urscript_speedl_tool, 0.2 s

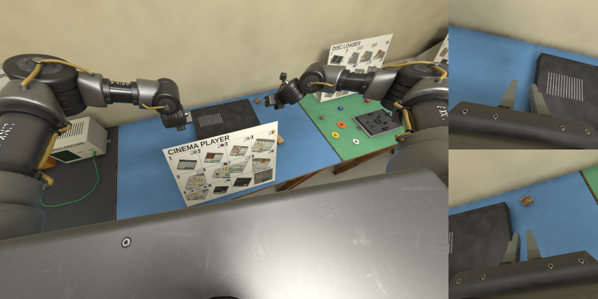R 227 559 573, -15 82 55, 96 0 27, 13. L -201 560 455, -15 82 55, 96 0 27, 26. Base. Camera 700, 0 88 48, 100 0 0

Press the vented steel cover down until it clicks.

speedl(in_tool([-0.002, 0.000, -0.001, 0.00, 0.00, 0.00]), a=5) # right
rq_move(131) # right
speedl(in_tool([0.000, 0.000, 0.000, 0.00, 0.00, 0.00]), a=5) # left
rq_move(115) # left
set_base([0.000, 0.000, 0.00])
